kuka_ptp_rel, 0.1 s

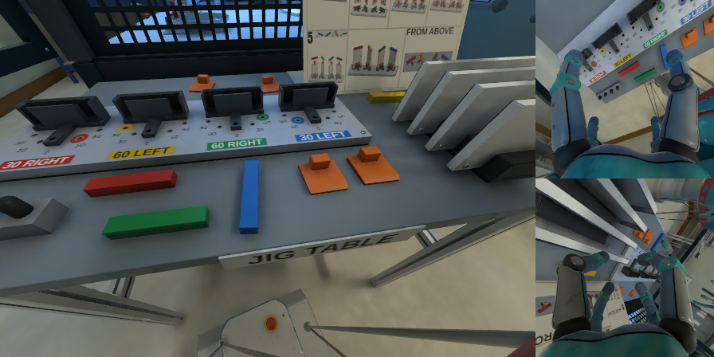R joints 20 88 -13 79 129 -105 -66, 352 -501 190, -15 65 -74, 41 73 55, 54, tips 0 -36 123, 32 0 123, 0 32 123, -32 0 123. L joints 107 34 -65 81 -73 105 -17, 447 52 330, 0 0 -100, 0 -100 0, 126, tips 0 73 123, 73 0 123, 0 -73 123, -73 0 123. Torso joints 419. Base. Head -21 49. Camera 150 -28 204, 62 -24 -75, -36 -93 0

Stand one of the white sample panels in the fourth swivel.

R: PTP_REL {A1 -6.46, A2 1.70, A3 2.13, A4 -2.37, A5 3.60, A6 0.30, A7 -3.04}
R: GRIP(36.5)
R: SET_thumb({thumb_x 0.0, thumb_y 6.1, thumb_z -2.0})
R: SET_index({index_x -14.3, index_y 0.0, index_z -5.0})
R: SET_middle({middle_x 0.0, middle_y -14.3, middle_z -5.0})
R: SET_ring({ring_x 14.3, ring_y 0.0, ring_z -5.0})
L: PTP_REL {A1 0.02, A2 -0.02, A3 0.00, A4 0.04, A5 0.01, A6 0.00, A7 0.06}
